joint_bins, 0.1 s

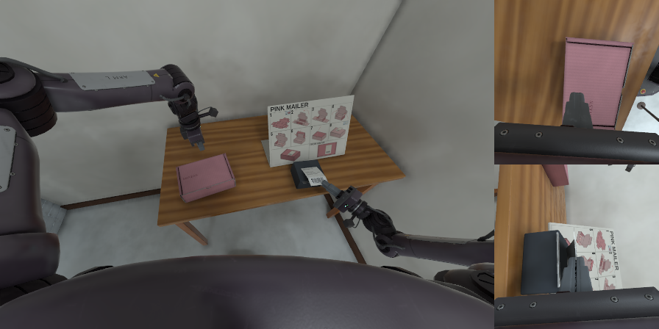R joints 38 68 -114 78 68 31 -7, 448 -319 109, 74 67 -4, 5 1 100, 0. L joints 105 29 -122 79 -65 19 70, 573 187 195, 2 -5 -100, -94 -34 0, 0. Torso joints 811. Base. Head 0 55. Camera 127 -2 711, 57 0 -82, 0 -100 0

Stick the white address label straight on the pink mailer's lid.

128 129 128 129 128 128 128 0 128 128 128 128 128 128 128 0 128 128 128 128 128 128
